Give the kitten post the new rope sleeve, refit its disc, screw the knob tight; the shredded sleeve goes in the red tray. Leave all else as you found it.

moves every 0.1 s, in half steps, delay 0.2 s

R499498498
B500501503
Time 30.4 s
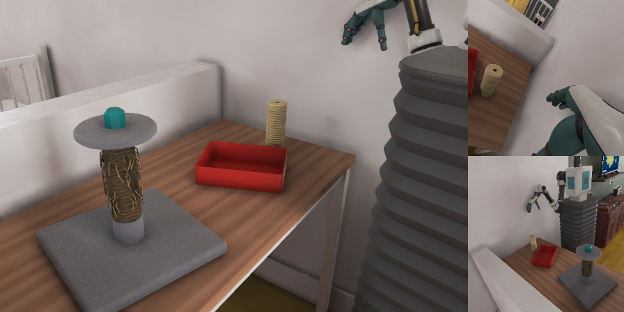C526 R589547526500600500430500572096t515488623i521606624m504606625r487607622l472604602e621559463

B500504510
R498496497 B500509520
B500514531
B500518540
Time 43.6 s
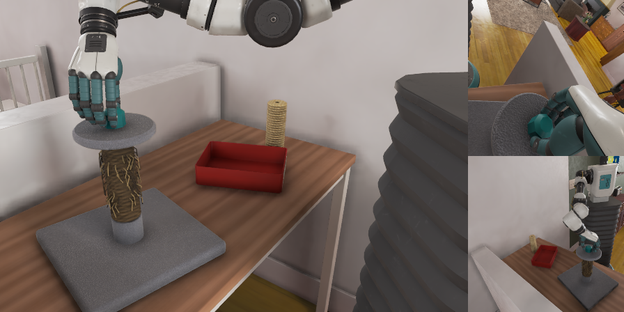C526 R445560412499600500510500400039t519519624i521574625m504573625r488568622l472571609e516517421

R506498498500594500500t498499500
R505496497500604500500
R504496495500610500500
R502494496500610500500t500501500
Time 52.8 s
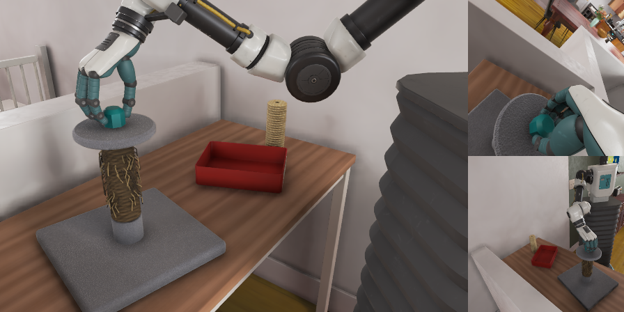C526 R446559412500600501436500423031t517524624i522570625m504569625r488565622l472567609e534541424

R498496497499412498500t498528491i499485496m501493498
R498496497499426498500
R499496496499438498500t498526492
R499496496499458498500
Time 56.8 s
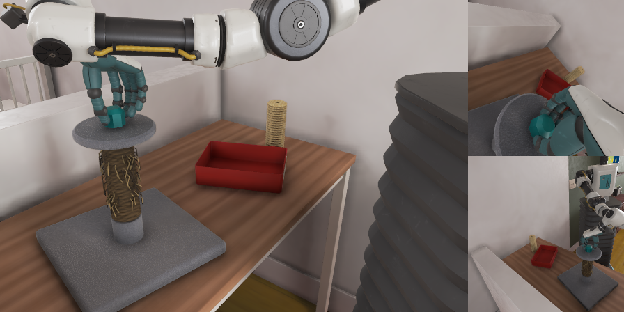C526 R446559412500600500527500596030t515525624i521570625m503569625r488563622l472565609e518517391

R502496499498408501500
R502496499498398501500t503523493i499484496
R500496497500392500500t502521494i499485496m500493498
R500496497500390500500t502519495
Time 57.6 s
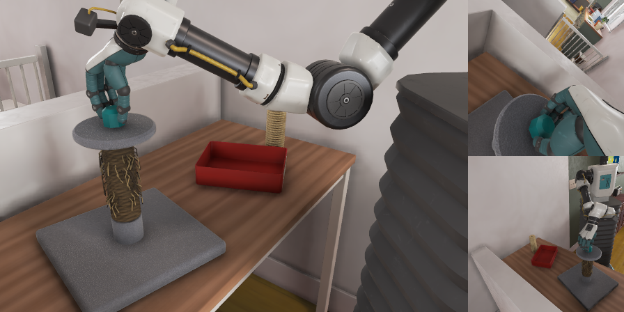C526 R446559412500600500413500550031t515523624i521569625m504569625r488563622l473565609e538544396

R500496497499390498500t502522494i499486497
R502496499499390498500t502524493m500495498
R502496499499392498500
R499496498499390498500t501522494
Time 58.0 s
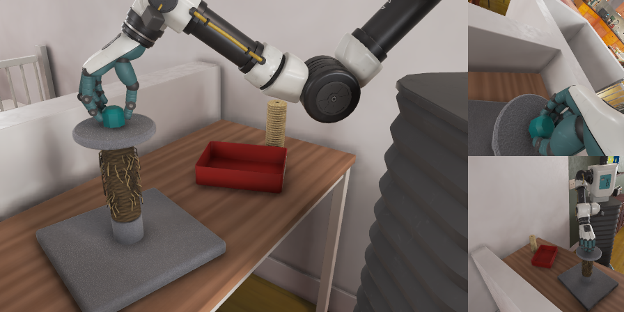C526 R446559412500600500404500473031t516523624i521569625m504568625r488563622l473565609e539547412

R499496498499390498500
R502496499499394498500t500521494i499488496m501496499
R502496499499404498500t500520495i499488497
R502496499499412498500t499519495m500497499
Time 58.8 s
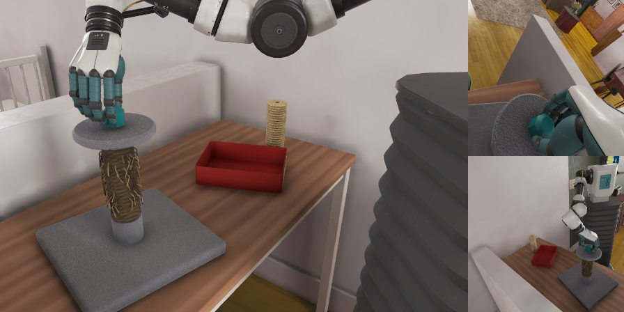C526 R446559412499600499507499400031t517523624i521569626m504568625r488563622l473565609e519521423

R502496496502494499500t497518495
hold
Rt497516496
Rt497512497i500491498m500497499
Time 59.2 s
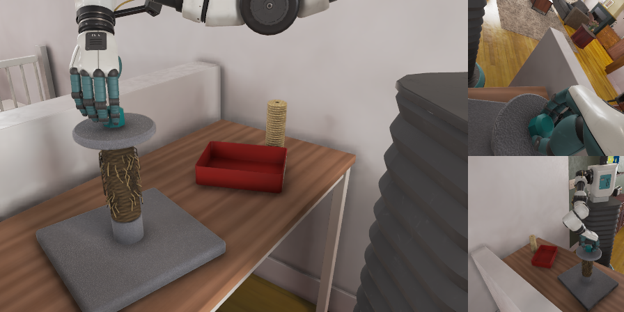C526 R446559413500600499521499402030t517524624i521570626m504568625r488563622l473565609e514512420

R502496496502502499500t499504499i500497499m500499499
R502496496502508499500t500499500i500501500m500501500r500501500l500501500
R502496499502516499500t500497500i499503500m500504500r500504500l500504500
R503496498502528499500t500496500i499505500m500506500r500506500l500506500
R504496499502548499500t499493500i500509500m500508501r500511500l500513500
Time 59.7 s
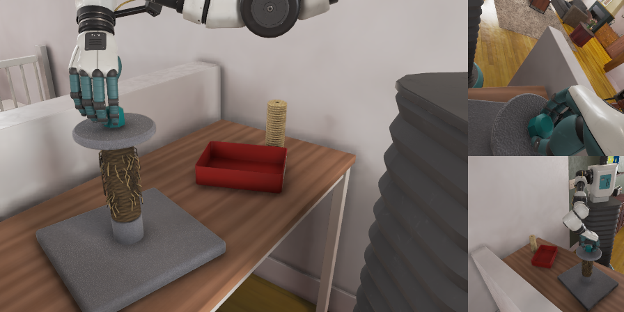C526 R445559412499600499518499402034t518521624i521571626m504569625r488563622l472565609e514513421

R507498500502566499500t498493500i500506500m500506500r500512500l500512500
R506496501500584500500t498497500
R504496499500598500500t499500500
R503496498500606500500t499502500i500499500
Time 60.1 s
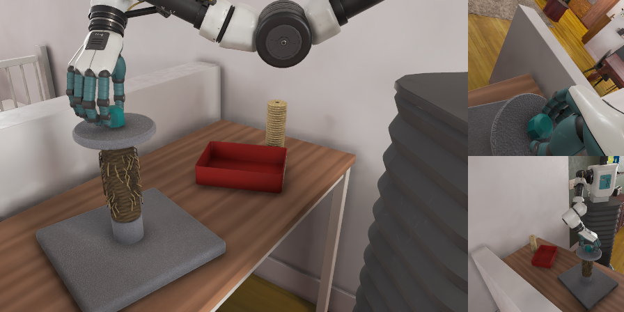C526 R445559412500600500481500402049t516514624i521578626m504577625r488576622l472579610e521526424

R502496496500610500500
R501496494500610500500
R502496496500612500500
R502496496500612500500
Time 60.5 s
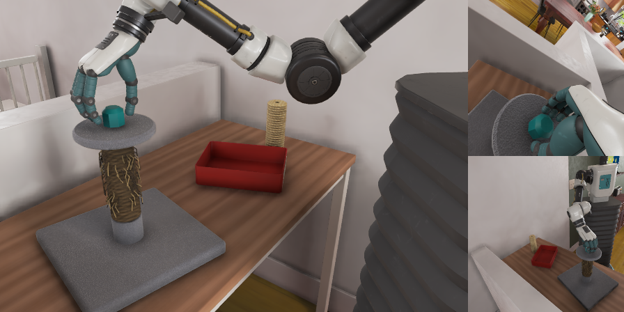C526 R446559413500600500418500442047t515516624i521578626m504577625r488578622l472580609e534542423

R500496497502610499500
R500496497503610498500
R502498496503610498500
R502496496504610499500
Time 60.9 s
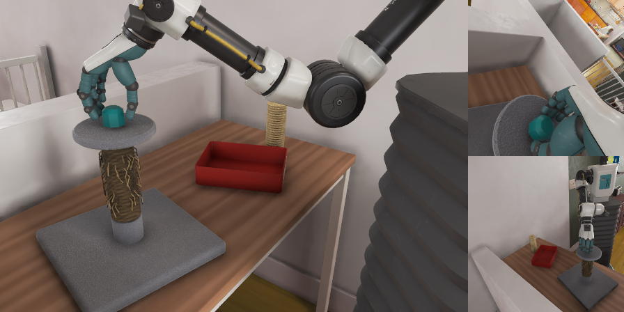C526 R445559412500600498402500518047t515516624i521578626m504577625r488578622l472580609e540547407

R502496496502610499500
R502496496502610499500
R500496497502610499500t500501500i500498500m500499500r500498500
R502494499502604499500t500511500i500494500m500490500r500494500l500489500
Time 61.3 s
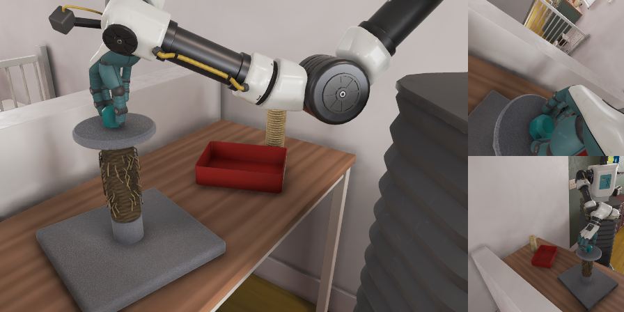C526 R445559412500600499443501582047t515516624i521578626m504578625r488578622l472580609e536541394

R502494499502594499500i500494500
R504494499503574500500t500505500i500493500m500495500r500494499
R504494499501550502500i500498500r500492499l500496500
R504496499500528500500t502518495i500490497m500495498
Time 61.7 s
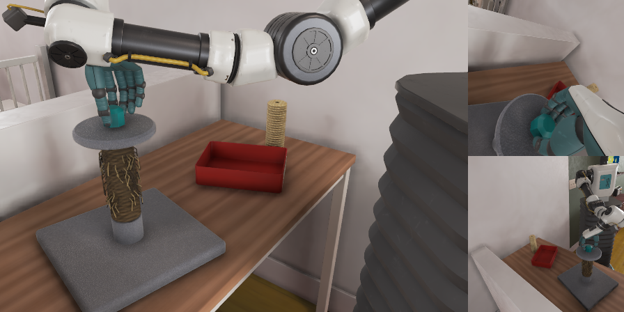C526 R445559412500600500511500599034t514523625i521572626m504571626r488573622l472570610e523526391

R503494498500516500500t504531489i499485495m501491497r500496500
R503494498500504500500t503528491i499486496
R504494499500496500500t503529490i499485496
R504492499498476501500t503525491i499486496
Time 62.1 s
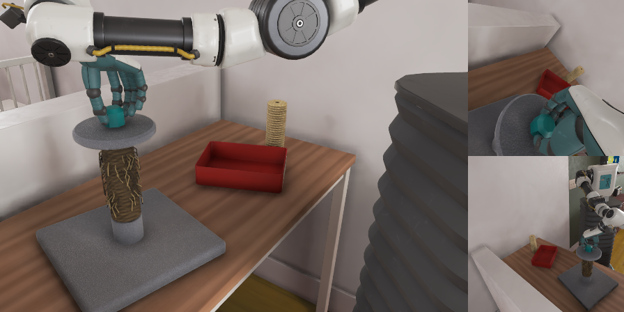C526 R445559412500600500530500595030t515526624i521570625m504571625r488566621l472568610e518517391

R504492499498452501500t502524492
R503492498500428500500t501520494i499488497m500493498
R502492499500410500500t500519495
R502492499500398500500t500518495i500489498m500494498
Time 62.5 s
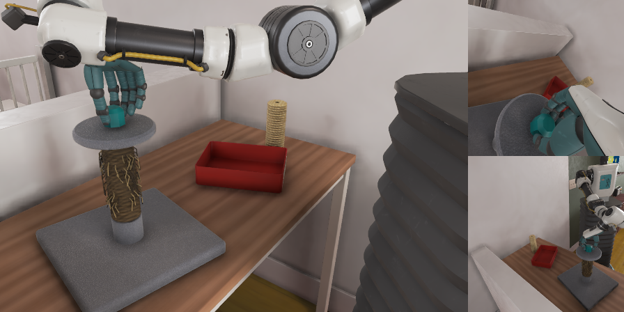C526 R445559412500600499507501600030t517526624i521571625m504570625r488566621l472568610e522523391

R503492500498394501500
R503492500498392501500t500521494
R500492500500390503500t500523493i499488497m501493498
R500490500501390502500
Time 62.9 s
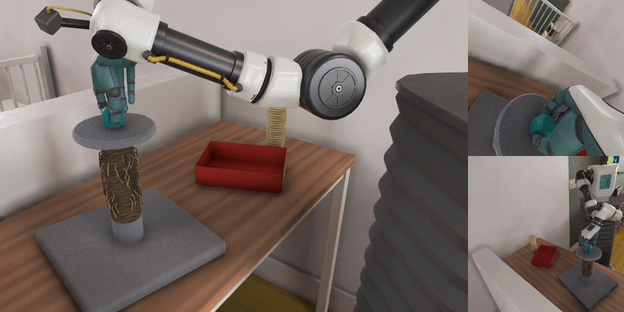C526 R446559412501600499439501579031t516525624i521570625m504570625r488566621l472568610e534539392

R500490500500390500500m501494498
R498490501498390501500t500522493
R498490501498388501500t499522493i500489497
R497490500498390501500
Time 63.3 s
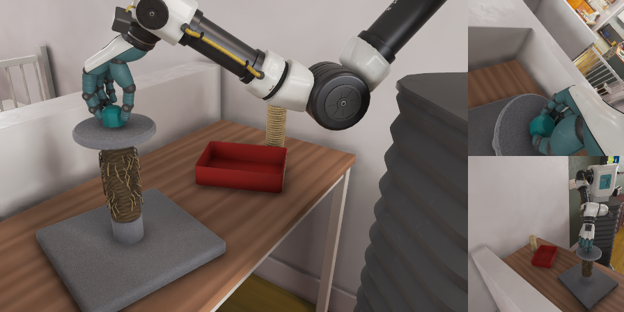C526 R446559412501600500400501503030t517524624i521570625m504569625r488566621l472568610e540547407

R497488500497388500500
R497488500497390500500
R497488500497390500500
R498488497497394500500
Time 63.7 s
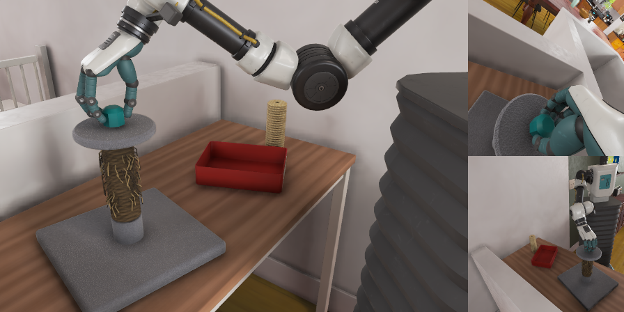C526 R446559412500600501427501431030t517524624i522570625m504569625r488566621l472568610e534541424

R498486497497402500500
R498486497498412501500
R499486496498424501500t497523493
R499486496500434500500
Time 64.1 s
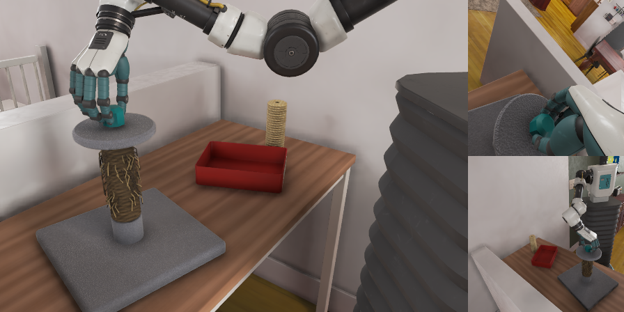C526 R446559413500600500481500402030t517525624i522570625m504570625r488566621l472568610e524530425

R501486494500454500500
R501486494500478500500
Rt497523493i499487497m500493498
hold
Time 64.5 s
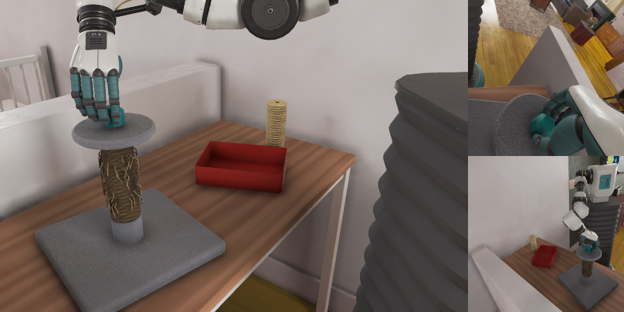C526 R446559413500600500521500402030t517525624i522570625m504570625r488566621l472568610e515514421

hold
R501486494500502500500t498517495i499491498m500494498
R500486493500508500500t499505499i500497500m500498500
R500486493500516500500t500499500i500501500m500501500r500501500l500501500
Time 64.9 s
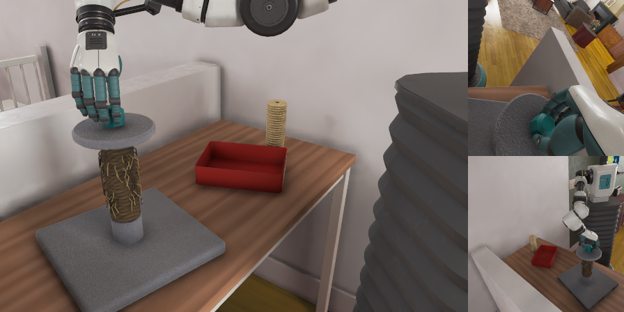C526 R446559413500600500522500402030t516525624i522571625m504570625r488566621l472568610e514513420

R501486494500528500500t500497500i500503500m500503500r500504500l500504500
R502490496499550498500t500495500i499505500m500506500r500507500l500507500
R505496497499570498500t499493500i499508500m500506500r500511500l500512500
R506498498500588500500t499493500i499504500
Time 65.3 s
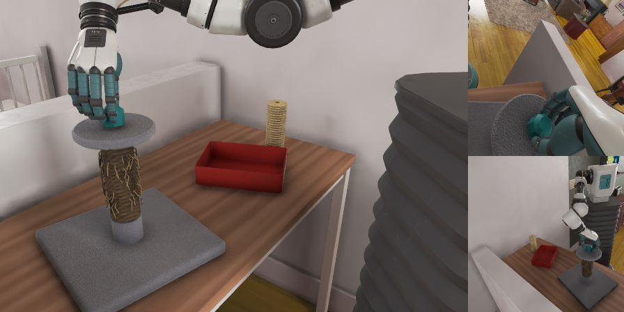C526 R445557413499600500507500400037t517521625i522573626m504572625r488568621l472570610e516517422

R503496498500600500500t499496500m500502500
R503496498500608500500t499500500l500501499
R502496496500610500500
R502498496500610500500
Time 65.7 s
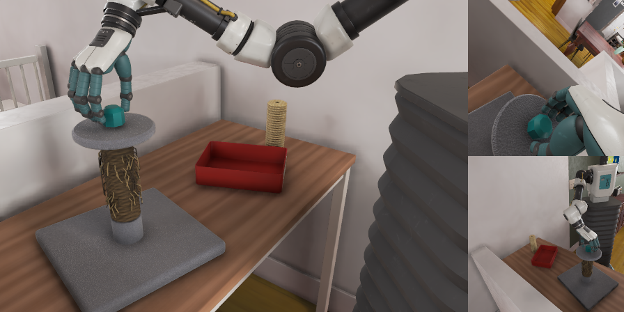C526 R445558413500600500437500422049t515515625i521578626m504578625r487578621l472581609e531538425

R502498496500610500500
R502498496500610500500
R502498496502610499500
R502498496503610498500
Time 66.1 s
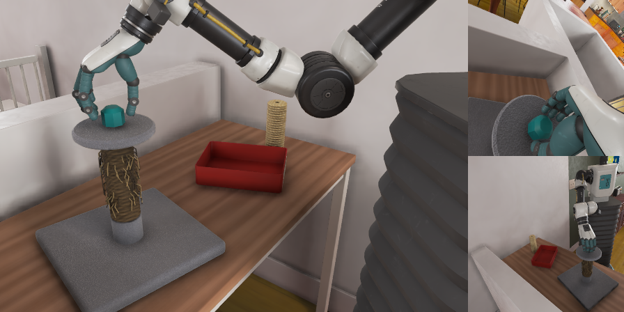C526 R445558412500600499402500481047t515516625i521578626m504578625r488578621l472580609e538546416

R502498496503610498500
R502498496503610500500
R500498497503610500500
R500496497502610499500
